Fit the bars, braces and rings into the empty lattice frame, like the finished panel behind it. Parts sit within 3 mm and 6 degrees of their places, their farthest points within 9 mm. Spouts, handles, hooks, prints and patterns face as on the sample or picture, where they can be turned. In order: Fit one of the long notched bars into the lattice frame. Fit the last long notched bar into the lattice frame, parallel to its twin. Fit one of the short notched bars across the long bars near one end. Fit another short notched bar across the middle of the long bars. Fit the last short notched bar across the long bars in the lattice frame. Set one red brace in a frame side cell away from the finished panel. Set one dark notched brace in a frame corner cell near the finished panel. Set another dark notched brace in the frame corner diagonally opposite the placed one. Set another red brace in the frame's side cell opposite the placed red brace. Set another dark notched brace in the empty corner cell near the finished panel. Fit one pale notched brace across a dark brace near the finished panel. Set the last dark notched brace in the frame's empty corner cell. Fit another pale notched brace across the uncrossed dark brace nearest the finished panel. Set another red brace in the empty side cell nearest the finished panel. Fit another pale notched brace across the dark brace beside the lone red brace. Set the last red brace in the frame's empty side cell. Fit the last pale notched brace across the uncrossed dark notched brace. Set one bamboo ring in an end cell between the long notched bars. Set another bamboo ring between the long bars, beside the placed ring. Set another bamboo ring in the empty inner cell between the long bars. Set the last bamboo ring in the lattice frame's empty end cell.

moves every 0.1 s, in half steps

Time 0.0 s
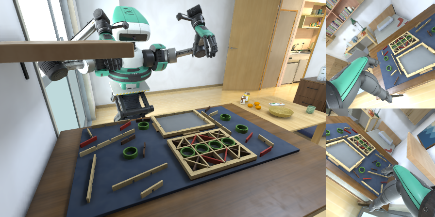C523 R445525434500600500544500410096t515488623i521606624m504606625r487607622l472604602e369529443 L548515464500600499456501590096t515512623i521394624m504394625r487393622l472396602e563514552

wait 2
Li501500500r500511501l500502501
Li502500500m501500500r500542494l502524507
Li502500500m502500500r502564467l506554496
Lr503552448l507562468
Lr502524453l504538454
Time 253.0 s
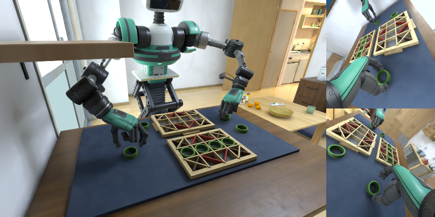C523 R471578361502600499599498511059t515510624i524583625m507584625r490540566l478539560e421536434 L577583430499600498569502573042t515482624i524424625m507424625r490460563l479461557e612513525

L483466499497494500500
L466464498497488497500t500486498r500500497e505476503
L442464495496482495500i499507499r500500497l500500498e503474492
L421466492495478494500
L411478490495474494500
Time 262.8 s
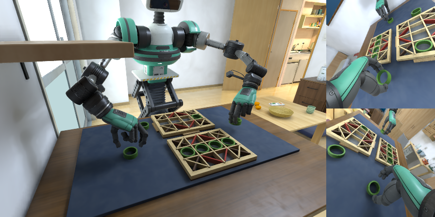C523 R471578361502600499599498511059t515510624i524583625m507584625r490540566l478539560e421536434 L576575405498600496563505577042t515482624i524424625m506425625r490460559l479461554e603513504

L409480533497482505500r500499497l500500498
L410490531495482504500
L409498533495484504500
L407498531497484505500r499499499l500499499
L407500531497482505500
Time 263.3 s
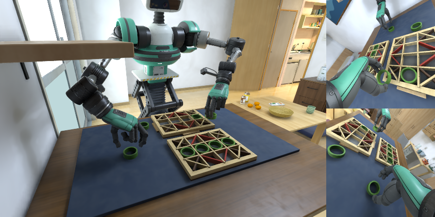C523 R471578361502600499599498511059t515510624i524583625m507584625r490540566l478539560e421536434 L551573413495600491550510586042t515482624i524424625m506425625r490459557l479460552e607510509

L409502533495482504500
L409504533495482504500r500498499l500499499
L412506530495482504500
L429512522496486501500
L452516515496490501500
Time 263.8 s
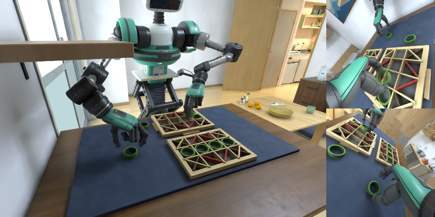C523 R471578361502600499599498511059t515510624i524583625m507584625r490540566l478539560e421536434 L529575420494599486537515592042t515482624i524424625m506425625r490457556l478459551e603517507

L475512508
hold
hold
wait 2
L503502500501500502500
L506508500504500502500
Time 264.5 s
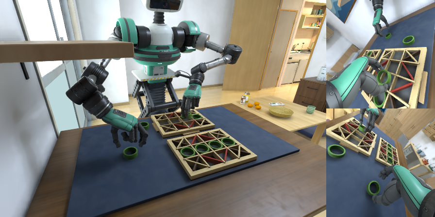C523 R471578361502600499599498511059t515510624i524583625m507584625r490540566l478539560e421536434 L527577421494599486536515592042t515482624i524424625m506425625r490457556l478459551e602520506

L504510502
L501508502
L501506504
L502504506
L501504504504500499500
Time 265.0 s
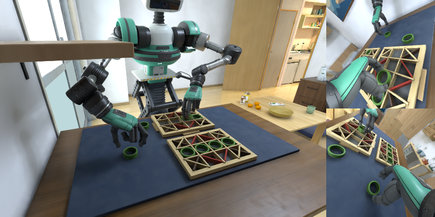C523 R471578361502600499599498511059t515510624i524583625m507584625r490540566l478539560e421536434 L528579421493599487536514592042t515482624i524424625m506425625r490457556l478459551e602520507

L500506500510500496500
L499510496515500492500t500486498i500508499l500499500
L499512496516500491500
L499510498510500494500
Le496494490
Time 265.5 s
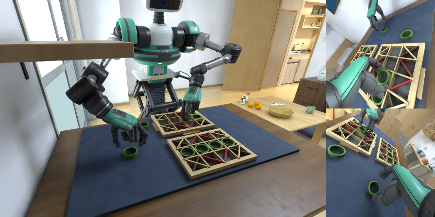C523 R471578361502600499599498511059t515510624i524583625m507584625r490540566l478539560e421536434 L528580421498600498536502593042t515482624i524424625m506425625r490457556l478458551e600518501

hold
hold
L500502500t500490498i499506499m500505499
L502498499t500496500i500502500m500502500
Lt500501500i500499500m500499500
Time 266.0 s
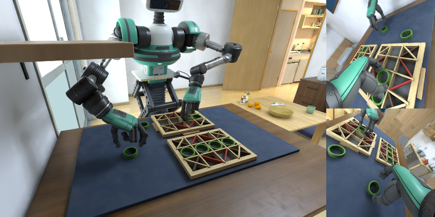C523 R471578361502600499599498511059t515510624i524583625m507584625r490540566l478539560e421536434 L528580421498600499536502593043t515482624i525424626m506425625r490457556l478458551e600517501

Lt500501500m500499500
Lt500502500i500498500m500498500
Lt500502500i500497500m500497500
Lt500504500i500496500m500496500
hold
Lr500501501l500501501
L498494501
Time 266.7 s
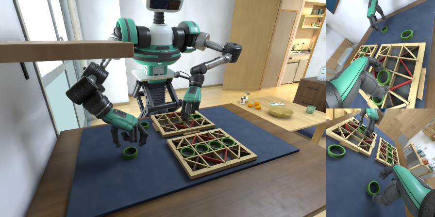C523 R471578361502600499599498511059t515510624i524583625m507584625r490540566l478539560e421536434 L528580421498600498536502593053t515487624i525419625m506420625r490457556l478458551e600517501

L500482500
L500478500t500494500i499505500m500505500r500502510l501502508
L500486500t500489500i499510500m500510500r500502509
L500494500t500495500i499506500m500505500
Lt500495499m500502499
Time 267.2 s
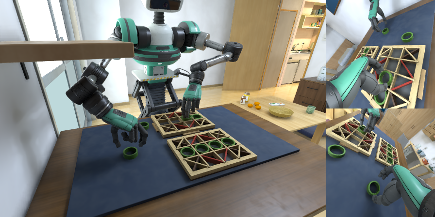C523 R471578361502600499599498511059t515510624i524583625m507584625r490540566l478539560e421536434 L528577421498600498536502593038t515480624i524426626m506427625r490460565l478461559e600516501

L498498501t500499500i500503500m500503500
L498498501499500498500t500497500i500505500m500505500
Lt500497501i500505500
L498500501t500499500i500501500m500501500
L498502501t501493499i500504499m500503499r500500499l501500499
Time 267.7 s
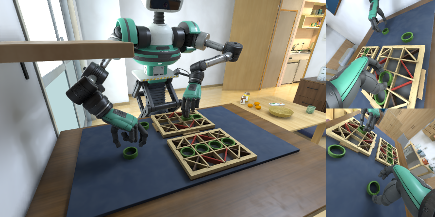C523 R471578361502600499599498511059t515510624i524583625m507584625r490540566l478539560e421536434 L528576421499600498536503593031t515477625i524431626m506431625r490460566l478461559e600516501

L498506501t500498500i500501500m500501500r500500501l501500500
L500510500
L500512500r500500501l500500501
L501512502
L501514502t500501500
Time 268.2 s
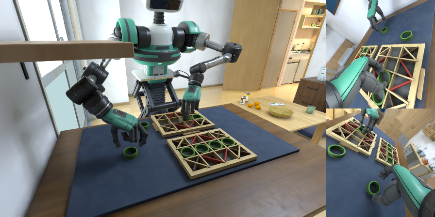C523 R471578361502600499599498511059t515510624i524583625m507584625r490540566l478539560e421536434 L527579421499600498536503593028t515474625i524432626m506432625r490460566l479461560e600517501

L501514502m500499500
L501512502
L501510502
Li500499500
hold
Lt499501500
Lm500500501
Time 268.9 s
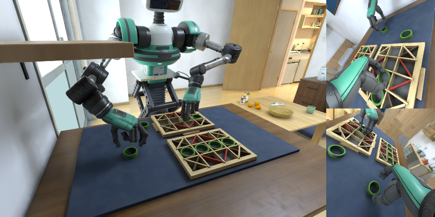C523 R471578361502600499599498511059t515510624i524583625m507584625r490540566l478539560e421536434 L527580421499600497536503593028t515475624i523432625m506431625r490460566l479461560e600518501

L501504502t499506500i500494501m500496501
L501492502i501493501m500495501
L508480506t500506500m500495501
L523468511499500498500t501502500i500498500m500498500
L545468524t501499500i500501499e533472540
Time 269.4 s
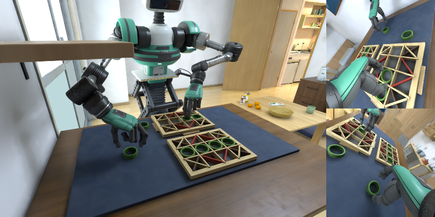C523 R471578361502600499599498511059t515510624i524583625m507584625r490540566l478539560e421536434 L531576423500600497536503593039t515481624i524426626m506426626r490460566l479461560e602516503

L573480537498500501500m500501499e545472567
L592488547497500503500i500501500e548474588
L597492550e543474598
L597486550497500500500e533470598
L597484550497500500500e526470599
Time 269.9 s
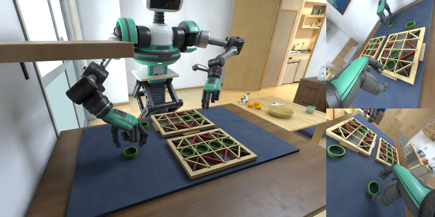C523 R471578361502600499599498511059t515510624i524583625m507584625r490540566l478539560e421535434 L555572436499600494536506593037t515479624i524427626m506427625r490460566l479461560e613509526

L597482550498500501500e518470599
L596480549498500501500
L588478545498500501500
L569486535498500501500
L544490523
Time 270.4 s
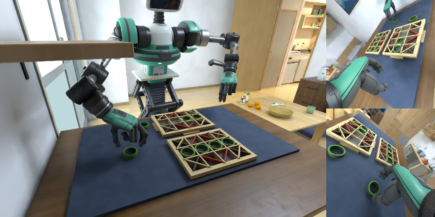C523 R471578361502600499599498511059t515510624i524583625m507584625r490540566l478539560e421536434 L577568447498600491536509593037t515479624i524427626m506427625r490460566l479461560e614502550

L519496510
hold
hold
R500510500 L500500500
R500520500501500502500
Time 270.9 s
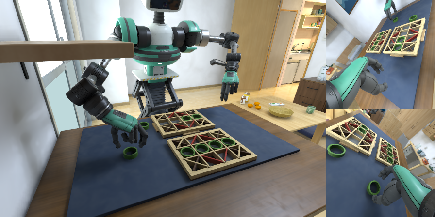C523 R471579361502600499599498511059t515510624i524583625m507584625r490540566l478539560e422536434 L579567448498600492536509593037t515479624i524427626m506427625r490460566l479461560e614502552

R500526500
R500524500
R498520501
R498516501t500504500i500497500m500497500
R500510500t500506500i500495500m500495500
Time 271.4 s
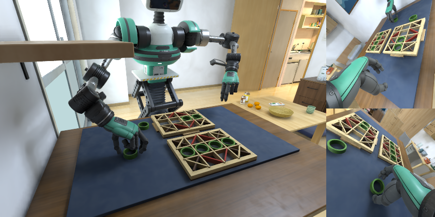C523 R471584361501600500599499511058t515510624i524583625m507583625r490540566l478539560e423537434 L579567448498600492536509593037t515479624i524427626m506427625r490460566l479461560e614502552

Rt500506500i500495500
R500500500t500505500i500495500m500495500
Rt500504500i500495500m500495500
Rt500504500i500495500m500495500
Rt500499500i500501500m500495500
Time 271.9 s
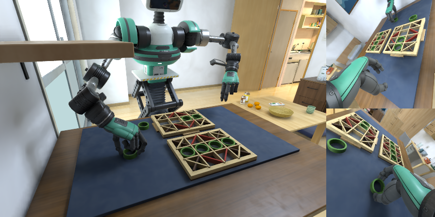C523 R471585361501600500599499511045t515516625i524576626m507576625r490540566l478539560e423537434 L579567448498600492536509593037t515479624i524427626m506427625r490460566l479461560e614502552

Rt501504500i500498500m500499500
Rt501510499i499496499m500498499r500500498l501501498
R500498500t501516498i499492499m500496499r500500497
R500486500m500495498l501500497
R501472502t501515497i499491498m499493498r500500497l501500497
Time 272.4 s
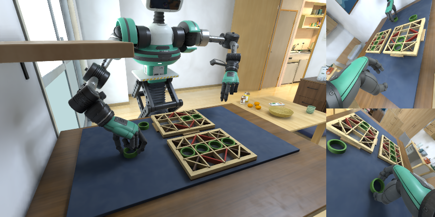C523 R471583361501600500599499511042t515518625i524576626m507575625r490540563l479539557e423537434 L579567448498600492536509593037t515479624i524427626m506427625r490460566l479461560e614502552

R509466513499504498500r500500497
R522466528499506498500i499491499r500500497l500500498
R539464551500510497500r500500497l500500498
R551466567500514494500
R555480574500514494500r500501497l500501498
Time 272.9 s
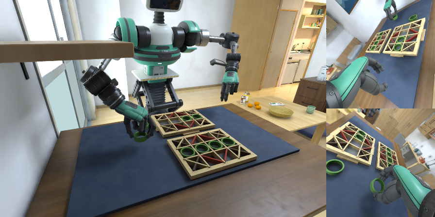C523 R480575373504600499600496502042t515518624i524576626m506574625r491540559l479540554e416541440 L579567448498600492536509593037t515479624i524427626m506427625r490460566l479461560e614502552

R558492574500514494500
R558498574500514494500
R558498574500516494500m501494499r499501499l500501498
R558498574499516496500
R558500574498514494500
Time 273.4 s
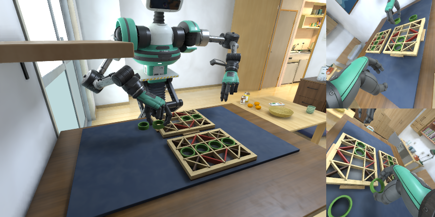C523 R496574393508600496599492489042t515518624i524576626m506575625r490541557l478541551e411548451 L579567448498600492536508593037t515479624i524427626m506427625r490460566l479461560e614502552

R558500574499514493500r500501499
R556500573500514494500e509530535
R556504573499514496500
R555508571499514496500
R546512558499510496500
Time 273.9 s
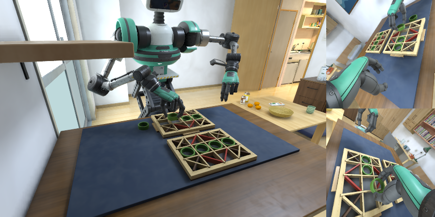C523 R511575412512599494596487476042t515518624i524576626m507575625r490542556l478541551e413555460 L579567448498600492536509593037t515479624i524427626m506427625r490460566l479461560e614502552

R532516539499508496500
R514514519
R504504507
hold
hold
R497506497503500500500
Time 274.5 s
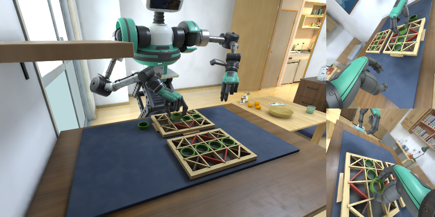C523 R514577416513599493595485474042t515518624i524576626m507575625r490542556l478541551e415558464 L579567448498600492536509593037t515479624i524427626m506427625r490460566l479461560e614502552

R496510495506500500500
R496510495
R497508497501500502500
R496506501
R495502504
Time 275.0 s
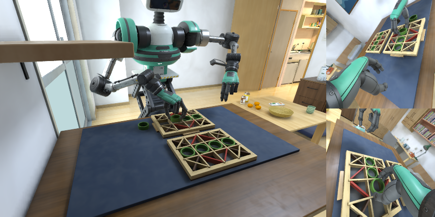C523 R513580415513599496595487473042t515518624i524576626m507575625r490542556l478541551e414557463 L579567448498600492536509593037t515479624i524427626m506427625r490460566l479461560e614502552

R497502503501500504500
R500506500504500510500
R504510499508500515500
R506512498509500516500
R504510499505500512500
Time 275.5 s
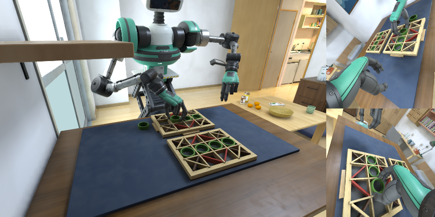C523 R513581415503600500596497473042t515518624i524576626m507575625r490542556l478541551e418557460 L579567448498600492536509593037t515479624i524427626m506427625r490460566l479461560e614502552

hold
R500508500
hold
R500506500t501511499i499493499m500495499r500501500
R500502500t500504500i500498500m500498500
R502500499t500499500i500501500m500501500r500499500
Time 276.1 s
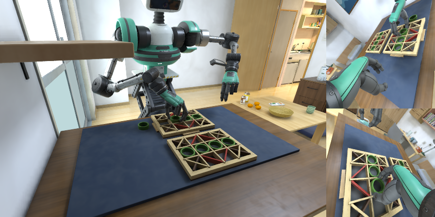C523 R513581415501600501596499473043t515517624i524576626m507575625r490543556l478541551e419557459 L579568448498600492536509593037t515479624i524427626m506427625r490460566l479461560e614502552

Rt500499500i500501500m500502500r500499500
R500500500t500498500i500502500m500502500
Rt500498500i500503500m500503500
Rt500495500i500505500m500505500r500500501l500499501
Rt500495500i500504500r500498503l501498503
Rt500495500i500502500r500499506l500498505
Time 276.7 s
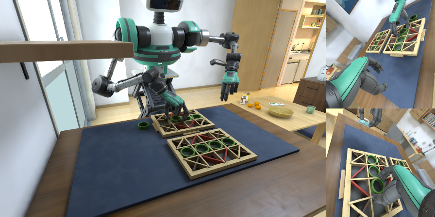C523 R513581415501600501596499473054t515512624i524582626m507580625r490541558l479540553e419557459 L579567448498600492536509593037t515479624i524427626m506427625r490460566l479461560e614502552

R500496500t500499500
R500486500r500500503l500500502
R500478500t500504500i500497499m500497500r500500505l501500504
R501482502t500509500i500492499m500491500
Rt500512500i500488500m500488500
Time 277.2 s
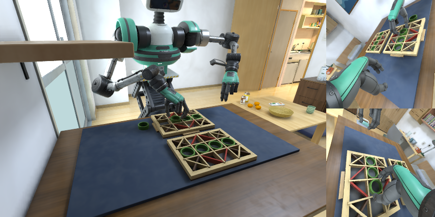C523 R514578415501600501596499473044t515517624i524576625m507575625r490540566l479539559e419557458 L579567448498600492536509593037t515479624i524427626m506427625r490460566l479461560e614502552

R500498503t500501500i500499500m500499500l500500501
R498498501498500501500t501506499i499497500m500498499r500500499l500500499
R498498501497500500500t500502500i500496500m500497500r500499500l500500501
R500500503497500500500i500495500m500495500
Rt500503500i500497500l500500501
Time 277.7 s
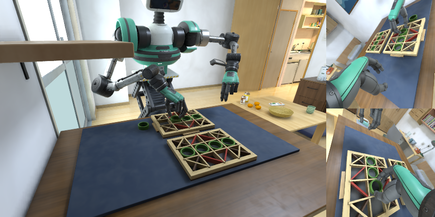C523 R513578416501600499596499473032t515523624i524569625m507569625r490540566l479539560e419557458 L579567448498600492536509593037t515479624i524427626m506427625r490460566l479461560e614502552

R501500502498500501500t500504499i500498499r500501499l500500499
R500504500t500501500i500499500r500501500l500500499
R500508500t500502500i500498500m500498500
R500512500t501506499i499497500m500496499r500500498l500500499
R500512500t500500501i500501500m499500500r499500500l500500501
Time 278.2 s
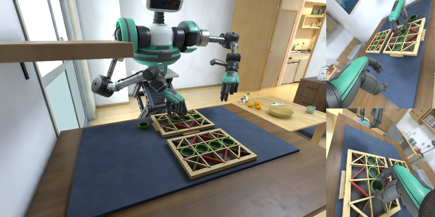C523 R513580416501600498596499473025t515527624i523567625m507566625r490540565l478539559e419557458 L579567448498600492536509593037t515479624i524427626m506427625r490460566l479461560e614502552

R500512500m500502500
R500512500m500503501r500500501
R500514500t500498500
R498512501m500502501
R498510501500500500500m500502501
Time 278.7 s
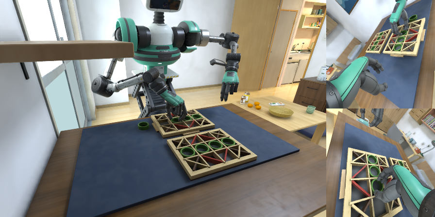C523 R513582416501600498596498473028t515525624i524568625m506568625r490540566l478539560e418557459 L579567448498600492536509593037t515479624i524427626m506427625r490460566l479461560e614502552

Ri500502501
Rm500503501
Ri501503501
R497508500t500497500i501507501m500506501
R497498500t500495500i501509501m500508501
R496484501t500496500m500507501
R485472498500494500500t500490500i500511500m500510500
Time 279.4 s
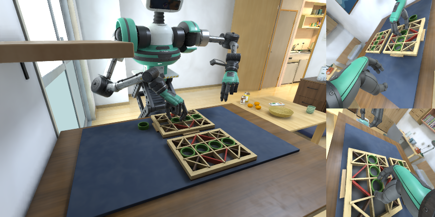C523 R513581416501600498596499473037t515522624i524574626m506574626r490540566l478539560e418557459 L579568448498600492536509593037t515479624i524427626m506427625r490460566l479461560e614502552

R466466492500488500500t500489500i499509500m500509500
R440476486500482500500i499506500
R422488484500478500500m500502500e444474506
R413496483500474500500t500499500
R412500482500472500500
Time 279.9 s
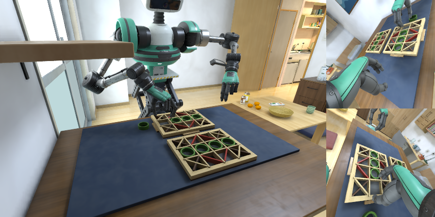C523 R499575413502600498599498487057t515511624i523583626m506583626r490540566l478539560e406550459 L579567448498600492536509593037t515479624i524427626m506427625r490460566l479461560e614502552

R412500482501474502500
R416502483501474502500
R433510484500480500500
R454518490500486500500
R475514496501492502500
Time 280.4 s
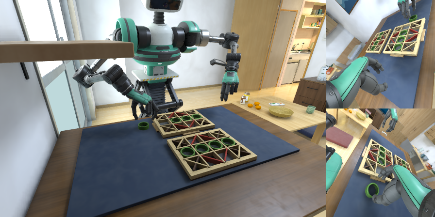C523 R479577408502600499600498509057t515511624i523583626m506583626r490540566l478539560e396543462 L579567448498600492536509593037t515479624i524427626m506427625r490460566l479461560e614502552

hold
hold
hold
R500506500
R500512500
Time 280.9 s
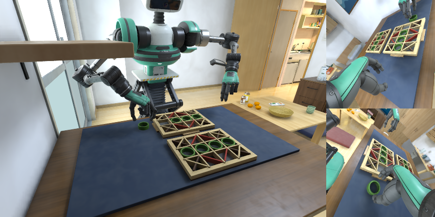C523 R477578408502600499599499511057t515511624i523583626m506583626r490540566l478539560e395543462 L579567448498600492536509593037t515479624i524427626m506427625r490460566l479461560e614502552

R501520502
R500524500
R500524500
R500520500t500503500i500498500m500497500
R503514500t500505500i500496500m500494500
